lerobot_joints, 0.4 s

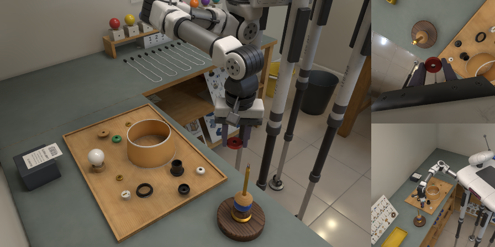R joints -20 110 -91 102 -71 85 45, 388 476 263, 1 0 -100, 97 -23 1, 41. Torso joints 666. Base. Camera 580 1016 762, -10 -78 -61, -99 14 -3
{"j1.pos": -20.5, "j2.pos": 110.1, "j3.pos": -91.4, "j4.pos": 102.0, "j5.pos": -70.9, "j6.pos": 84.7, "j7.pos": 44.7, "grip.pos": 37, "t1.pos": 665.7, "forward.pos": 0.0, "left.pos": 0.0, "turn_left.pos": 0.0}

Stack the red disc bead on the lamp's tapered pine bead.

{"j1.pos": -27.6, "j2.pos": 109.6, "j3.pos": -92.7, "j4.pos": 95.5, "j5.pos": -70.9, "j6.pos": 85.1, "j7.pos": 45.3, "grip.pos": 32, "t1.pos": 665.7, "forward.pos": -0.2, "left.pos": 0.1, "turn_left.pos": 0.0}
